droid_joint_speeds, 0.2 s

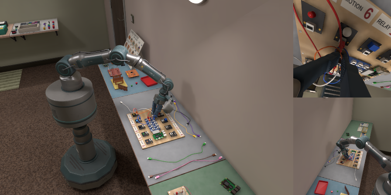R joints 55 69 57 -20 73 147, 338 -574 41, -44 6 -90, -21 -98 4, 8. Torso joints 221. Base. Camera -499 -1428 1063, 54 60 -58, 73 -68 -3

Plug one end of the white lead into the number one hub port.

[-0.04, -0.04, 0.16, -0.13, -0.17, 0.19, 0.95, -0.001, 0.000, 0.000, 0.00]
